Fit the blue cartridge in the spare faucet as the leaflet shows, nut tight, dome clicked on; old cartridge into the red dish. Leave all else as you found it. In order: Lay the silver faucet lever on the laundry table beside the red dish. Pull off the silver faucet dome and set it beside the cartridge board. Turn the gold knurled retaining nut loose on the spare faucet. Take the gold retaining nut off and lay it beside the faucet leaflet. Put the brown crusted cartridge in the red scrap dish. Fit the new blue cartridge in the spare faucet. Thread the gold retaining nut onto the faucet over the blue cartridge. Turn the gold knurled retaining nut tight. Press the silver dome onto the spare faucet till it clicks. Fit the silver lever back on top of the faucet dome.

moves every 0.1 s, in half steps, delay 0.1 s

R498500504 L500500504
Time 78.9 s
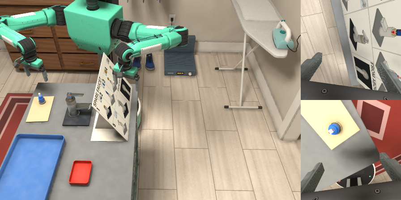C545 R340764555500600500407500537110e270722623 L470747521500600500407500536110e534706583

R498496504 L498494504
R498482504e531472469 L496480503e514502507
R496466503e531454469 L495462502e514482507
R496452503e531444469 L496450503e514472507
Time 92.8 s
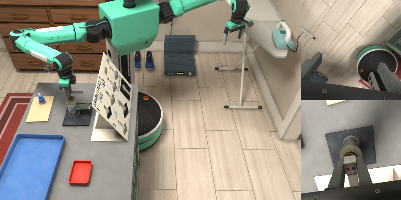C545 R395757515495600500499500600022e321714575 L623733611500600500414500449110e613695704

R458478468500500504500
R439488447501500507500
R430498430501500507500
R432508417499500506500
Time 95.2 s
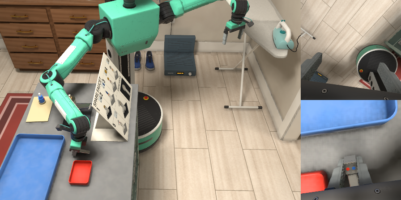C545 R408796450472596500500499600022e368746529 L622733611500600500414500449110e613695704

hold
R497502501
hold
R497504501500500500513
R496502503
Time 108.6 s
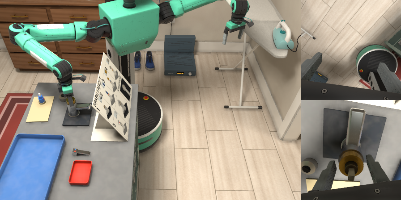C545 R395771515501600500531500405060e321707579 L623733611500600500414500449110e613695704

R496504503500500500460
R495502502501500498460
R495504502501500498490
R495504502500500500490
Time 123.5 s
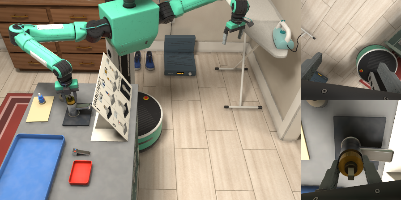C545 R394770515500600500591500541044e321708578 L622733611500600500414500449110e613695704

R497502501500386500500
R497502501501386498500e506534470
R497502501501386498500
R497502501500386500500
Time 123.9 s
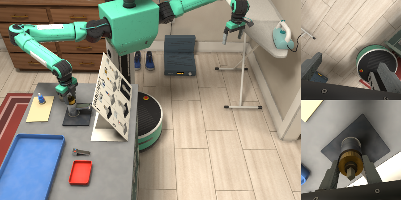C545 R394770515500600500531500595044e320709578 L623733611500600500414500449110e613695704

R496502503501386498500
R498502504501386498500
R498502504500386500500
R498502504500386500500
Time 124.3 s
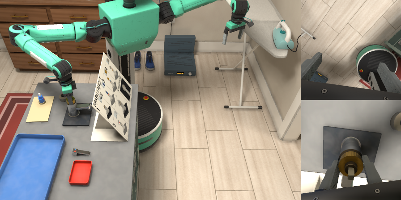C545 R394770515500600500451500587044e321708578 L623733611500600500414500449110e613695704

R498502504501386498500
R498502504501386498500e510532467
R498502504501384498500
R496502503501384498500
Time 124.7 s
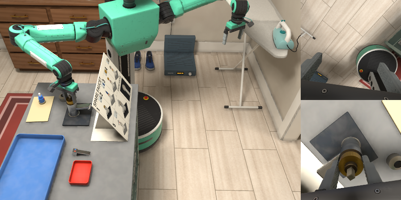C545 R395770515500600500403500523044e320709578 L623733611500600500414500449110e613695704

R496502503500386500500
R496502503500394500500
R496502503501432498500
hold
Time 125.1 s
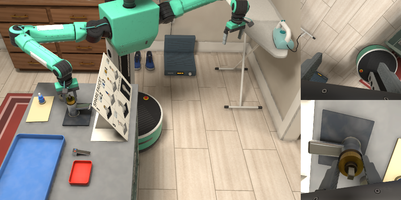C545 R395770515500600500415500448044e321709578 L623733611500600500414500449110e613695704

R496502503500496500500
hold
hold
R496502503501500498510
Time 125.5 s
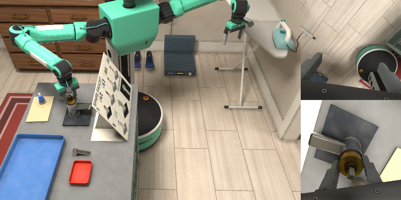C545 R395770515500600500417500444044e321709578 L623733611500600500414500449110e613695704

R496502503501500498509
R495504502500508500500
R495504502500546500500
R496504500500588500500
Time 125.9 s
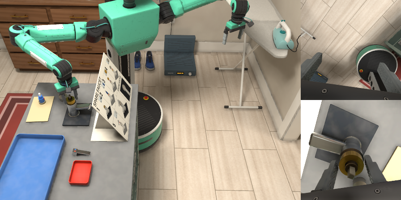C545 R395770515501600500411501455053e320709579 L623733611500600500414500449110e613695704

R496504500500610500500
R495504502500614500500e509528469
R496502503500614500500
R497502501501612498500
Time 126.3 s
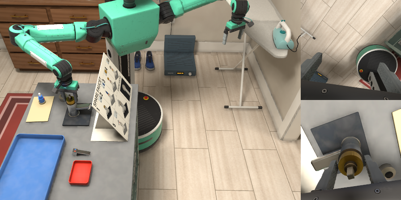C545 R395770515500600500406500534053e320709579 L623733611500600500414500449110e613695704

R496504500501612498500
R495504502500614500500
R495504502500614500500
R496504503500614500500
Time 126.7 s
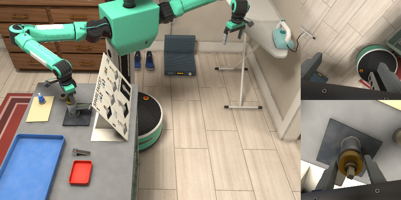C545 R395770515501600500462500592053e321708579 L623733611500600500414500449110e613695704

R497504501501614498500e511534465
R497502501501614498500
R496502500500614500500
R495504502502614501500
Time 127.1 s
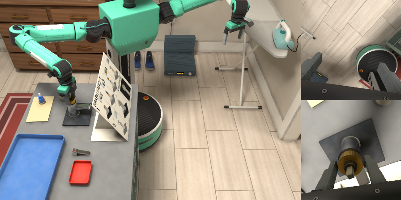C545 R395770515501600500543500590053e320709578 L623733611500600500414500449110e613695704

R495504502500614500500
R495504502500614500500
R495502502500612500500
R497502501501612498500
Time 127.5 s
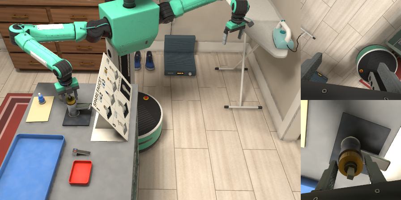C545 R395770515501600500596499529053e321708579 L623733611500600500414500449110e613695704

R497504501500614500500
R495504502500614500500
R495504502500614500500e510532467
R496504500501614498500
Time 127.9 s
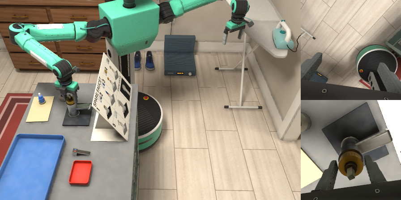C545 R395770515501600500580499440053e321707579 L623733611500600500414500449110e613695704

R497504501501614498500
R496504503502606501500
R496502503502566501500
R496504500500526500500
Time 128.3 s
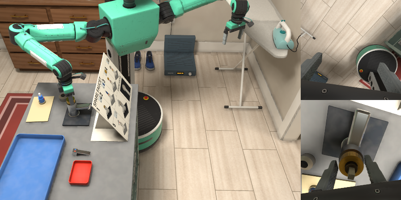C545 R395770515501600500533500406053e321707578 L623733611500600500414500449110e613695704

hold
R495504502500500500460
R496502503500498500460
R496502503500498500460
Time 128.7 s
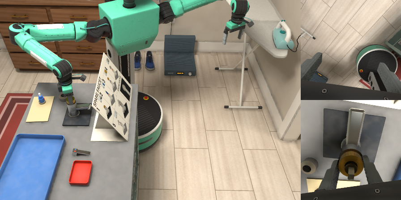C545 R395770515501600500531500405044e321707579 L623733611500600500414500449110e613695704

R496502503501498498490
R496502503500492500490
R496502503500454500490
R496502503500412500500
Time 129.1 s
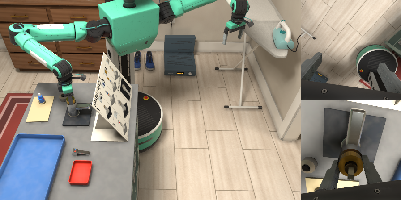C545 R395770515501600500543500410043e321707579 L623733611500600500414500449110e613695704

R496502503500390500500
R496502503500386500500
R496502503500384500500
R496502503500384500500e507536468
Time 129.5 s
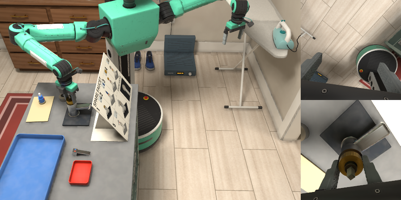C545 R395770515501600500595499470043e321707579 L623733611500600500414500449110e613695704

R496502503500386500500
R496502503500386500500
R496502503500386500500
R496502503500386500500
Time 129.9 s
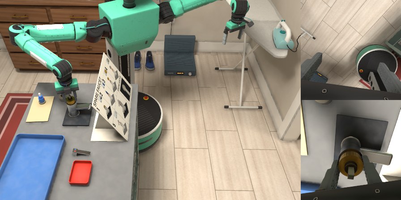C545 R395770515500600500587499550043e321708578 L622733611500600500414500449110e613695704

R496502503498386499500
R496502503498386499500
R496502503500386500500
R496502503500384500500
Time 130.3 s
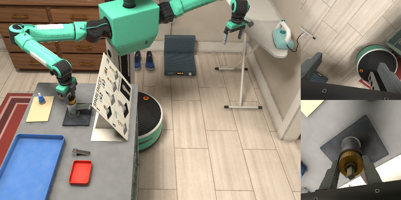C545 R394770515501600500522500598043e321708579 L623733611500600500414500449110e613695704

R496502503500384500500e511532465
R496502503500386500500
R496502503500386500500
R496502503500386500500
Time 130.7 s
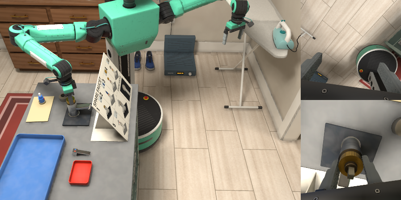C545 R394770515501600500442500581043e321708578 L623733611500600500414500449110e613695704

R496502503498386499500
R496502503498386499500
R496502503500386500500e511534465
R496502503500386500500
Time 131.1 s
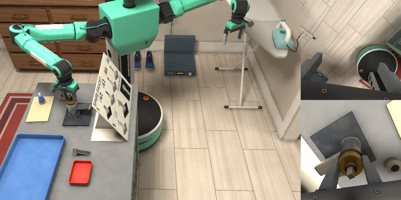C545 R395770515501600500401501512043e320709579 L623733611500600500414500449110e613695704

R496504503500386500500
R496502503500394500500
R496500503500432500500
R496496503501474498500
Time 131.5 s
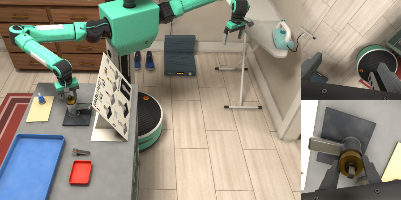C545 R395770515501600500416500445043e320709579 L623733611500600500414500449110e613695704

hold
R496500503500500500500
hold
hold
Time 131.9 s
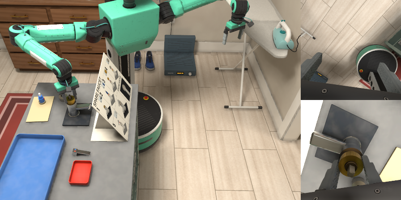C545 R395769515501600499418500443043e320709579 L623733611500600500414500449110e613695704

R495494502
R495484502
R495472502
R495464502
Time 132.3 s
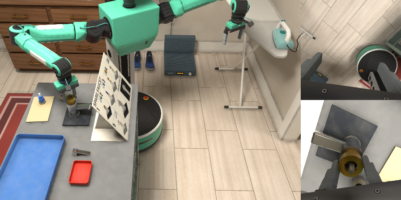C545 R395765516501600500417500444043e320709579 L623733611500600500414500449110e613695704

R496454500
R494448499502502501500
R485436495502518501500
R476428486500538500500
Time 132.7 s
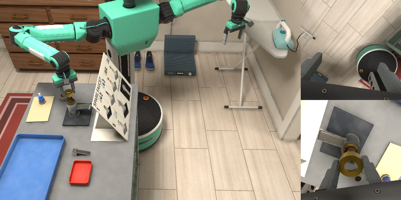C545 R394753515500600500415500448043e320710578 L623733611500600500414500449110e613695704

R461422472500550500500
R447424458500554500500
R438434445500556500500
R438448440500554500500
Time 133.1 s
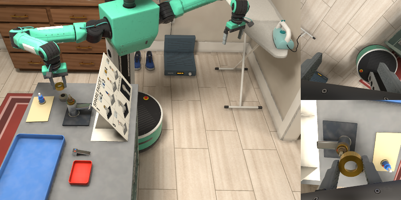C545 R385737506501600500401501484043e322713574 L623733611500600500414500449110e613695704

R454472453502538501500
R473494473502522501500e529532445
R485506486499514502500e522518460
R485506490499512502500e517508466 Le502496487
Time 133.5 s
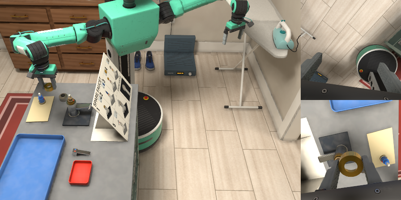C545 R379733498500600501400500506043e324713570 L623733611500600500414500449110e613694704

R484506492499510502500e516498472
R481506488502512501500e517468479
R482504487501514498500e515480478
R487504489499512497500e514490476
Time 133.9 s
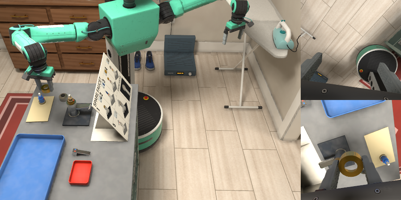C545 R376732495500600502401500515043e325706570 L623733611500600500414500449110e613694704

R483504489498512499500e514472485
R482504491498512499500
R489520472498526499500e523448480
R496546445498548499500e540414469
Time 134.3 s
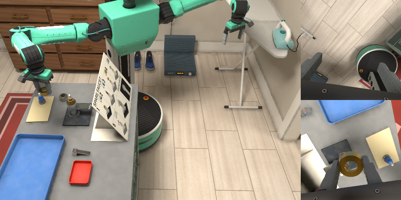C545 R375733489501600501404501527043e326704568 L623733611500600500414500449110e613694704

R512572435500558500500
R531586442497556501500
R544594457497554501500
R549594469498552499500
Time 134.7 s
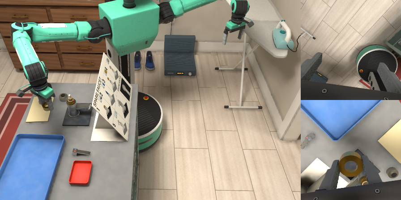C545 R382750477500600501423499563043e334694561 L623733611500600500414500449110e613694704

R552594477498550499500
R556594481498548499500
R559594485498548499500
R560594487498548499500
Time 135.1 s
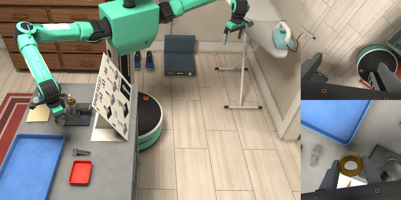C545 R394769472500600501450499587043e344690551 L623733611500600500414500449110e613694704

R560594492498548499500
R560594496498550499500
R552586499498550499500
R543574499498550499500
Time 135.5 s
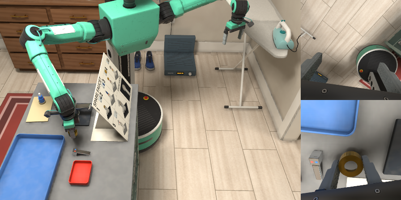C545 R406788471500600500484500599043e357689540 L623733611500600500414500449110e613694704

R526556502498536499500
R510538503
R499522502
R496514500
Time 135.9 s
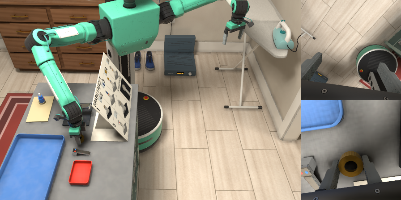C545 R410797470500600500500500600043e362690536 L623733611500600500414500449110e613694704

R495510502
hold
hold
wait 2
R495504502500500500513
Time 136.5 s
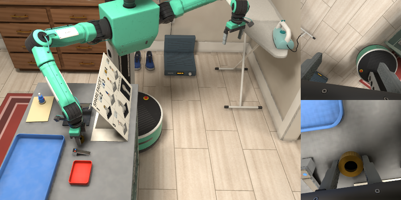C545 R410798470501600500499500600043e362690536 L623733611500600500414500449110e613694704

hold
hold
hold
R496498503
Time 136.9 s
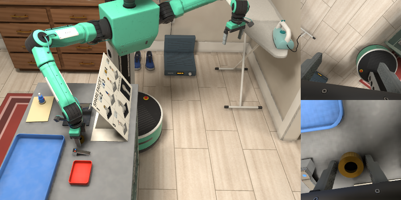C545 R410798470501600500499500600056e362690536 L623733611500600500414500449110e613694704

R496492503
R495486502
R495478502
R493468501500500500472
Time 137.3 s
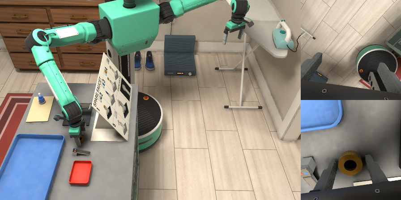C545 R410794471501600500499500600056e361689537 L623733611500600500414500449110e613694704

R480452508
R464436518
R450426529
R443422539
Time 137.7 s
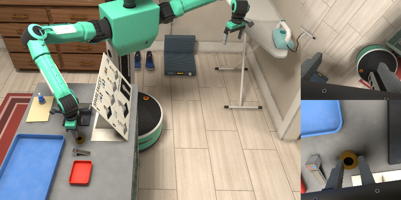C545 R404783474501600499499501600028e353685544 L623733611500600500414500449110e613694704

R440422549
R443422557
R447426565
R454430575
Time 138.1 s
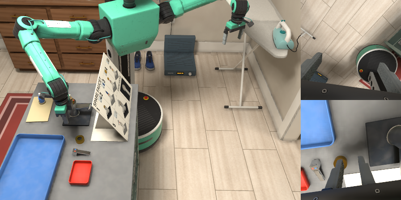C545 R394767485501600499499501600028e339685560 L623733611500600500414500449110e613694704

R465436585
R476446593502502501500
R491460598
R506478597
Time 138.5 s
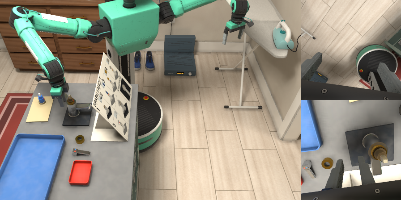C545 R391755503502600499499501600028e331679577 L623733611500600500414500449110e613694704

R514500580
R514516558
R507516530
hold
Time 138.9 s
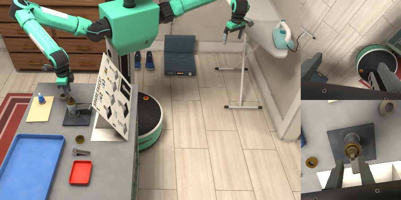C545 R395756515501600500500500600028e331675584 L623733611500600500414500449110e613694704

hold
R494502504
R494504504
R495512502
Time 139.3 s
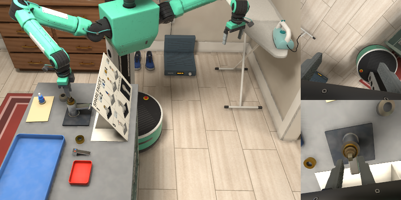C545 R395756516501600500500500600028e331675584 L623733611500600500414500449110e613694704

R494522499499500502500
R494530499e515502461
R495530502
R495524502
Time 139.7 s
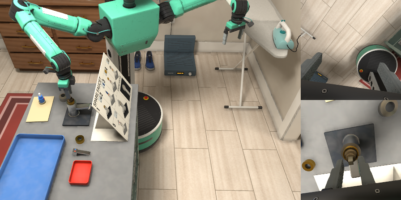C545 R394761515500600500500500600028e331675582 L623733611500600500414500449110e613694704

R495516502
hold
hold
R495502502500500500472
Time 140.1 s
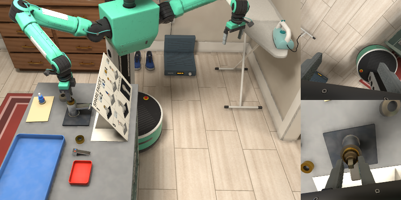C545 R394763515500600500500500600028e331676581 L623733611500600500414500449110e613694704

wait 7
R495500502
hold
hold
hold
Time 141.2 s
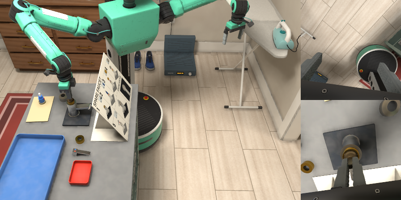C545 R395763515500600500500500600008e331676581 L623733611500600500414500449110e613694704

R495496502
R495488502
R495476502
R494468504
R494462504
